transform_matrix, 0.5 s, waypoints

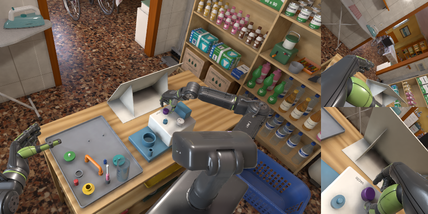R 440 -444 164, 0 -2 -100, 100 -1 0, 27, tips 15 18 124, 15 76 126, 6 44 74, -10 41 65, -22 39 59. L 482 161 433, 7 -100 0, -97 -7 25, 96, tips 15 12 123, 21 -106 124, 4 -106 125, -13 -107 122, -28 -104 102. Base. Camera -7 330 1060, 38 -60 -71, -75 -65 15
right matrix: 0.011 1.000 -0.003 0.440 1.000 -0.011 -0.020 -0.444 -0.020 -0.002 -1.000 0.164; gripper: 0.027; thumb: 0.015 0.018 0.124; index: 0.015 0.076 0.126; middle: 0.006 0.044 0.074; ring: -0.010 0.041 0.065; little: -0.022 0.039 0.059
left matrix: 0.249 -0.966 0.073 0.482 0.016 -0.072 -0.997 0.161 0.968 0.249 -0.003 0.433; gripper: 0.096; thumb: 0.015 0.012 0.123; index: 0.021 -0.106 0.124; middle: 0.004 -0.106 0.125; ring: -0.013 -0.107 0.122; little: -0.028 -0.104 0.102
base: 0.000 0.000 0.000

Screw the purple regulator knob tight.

right matrix: -0.710 0.704 0.002 0.441 0.704 0.710 -0.020 -0.446 -0.015 -0.013 -1.000 0.163
left matrix: 0.249 -0.966 0.073 0.483 0.017 -0.072 -0.997 0.161 0.968 0.249 -0.002 0.433
